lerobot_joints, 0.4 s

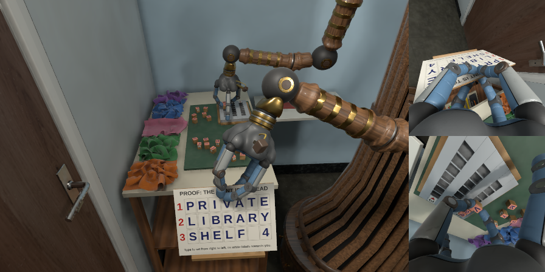R joints 85 12 -80 99 4 -93 -6, 581 -408 857, 13 -15 -98, 99 6 12, 19, tips 0 -19 179, 137 0 165, 0 20 178, -136 0 165. L joints -49 -11 49 125 -19 -88 -141, 588 402 1028, 48 43 -76, 58 49 65, 4, tips 0 12 175, 11 0 175, 0 -12 176, -11 -1 176. Torso joints 556. Base. Camera 575 835 1484, 9 -83 -55, -100 -6 -8
{"right_j1.pos": 84.9, "right_j2.pos": 12.4, "right_j3.pos": -80.4, "right_j4.pos": 98.8, "right_j5.pos": 4.1, "right_j6.pos": -92.8, "right_j7.pos": -6.5, "right_grip.pos": 10, "right_thumb_x.pos": 0.0, "right_thumb_y.pos": -18.9, "right_thumb_z.pos": 178.5, "right_index_x.pos": 136.9, "right_index_y.pos": 0.0, "right_index_z.pos": 164.6, "right_middle_x.pos": 0.5, "right_middle_y.pos": 20.2, "right_middle_z.pos": 178.2, "right_ring_x.pos": -136.3, "right_ring_y.pos": 0.0, "right_ring_z.pos": 165.5, "left_j1.pos": -49.0, "left_j2.pos": -11.0, "left_j3.pos": 49.0, "left_j4.pos": 125.2, "left_j5.pos": -19.0, "left_j6.pos": -87.8, "left_j7.pos": -141.1, "left_grip.pos": 2, "left_thumb_x.pos": 0.0, "left_thumb_y.pos": 11.6, "left_thumb_z.pos": 175.4, "left_index_x.pos": 11.0, "left_index_y.pos": 0.0, "left_index_z.pos": 175.4, "left_middle_x.pos": -0.3, "left_middle_y.pos": -11.8, "left_middle_z.pos": 175.7, "left_ring_x.pos": -10.9, "left_ring_y.pos": -0.9, "left_ring_z.pos": 175.6, "t1.pos": 556.2, "forward.pos": 0.0, "left.pos": 0.0, "turn_left.pos": 0.0}

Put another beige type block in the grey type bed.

{"right_j1.pos": 85.5, "right_j2.pos": 11.7, "right_j3.pos": -80.6, "right_j4.pos": 97.8, "right_j5.pos": 3.6, "right_j6.pos": -91.4, "right_j7.pos": -7.0, "right_grip.pos": 8, "right_thumb_x.pos": 0.0, "right_thumb_y.pos": -18.1, "right_thumb_z.pos": 177.8, "right_index_x.pos": 136.5, "right_index_y.pos": 0.0, "right_index_z.pos": 164.8, "right_middle_x.pos": 0.5, "right_middle_y.pos": 18.5, "right_middle_z.pos": 177.4, "right_ring_x.pos": -137.1, "right_ring_y.pos": 0.0, "right_ring_z.pos": 164.9, "left_j1.pos": -49.1, "left_j2.pos": -11.0, "left_j3.pos": 49.0, "left_j4.pos": 125.3, "left_j5.pos": -19.1, "left_j6.pos": -87.8, "left_j7.pos": -141.1, "left_grip.pos": 0, "left_thumb_x.pos": -6.0, "left_thumb_y.pos": -10.4, "left_thumb_z.pos": 159.4, "left_index_x.pos": -23.0, "left_index_y.pos": -18.1, "left_index_z.pos": 145.4, "left_middle_x.pos": 16.5, "left_middle_y.pos": 26.2, "left_middle_z.pos": 140.6, "left_ring_x.pos": 22.0, "left_ring_y.pos": 13.0, "left_ring_z.pos": 149.4, "t1.pos": 556.3, "forward.pos": 0.1, "left.pos": -0.2, "turn_left.pos": 0.0}
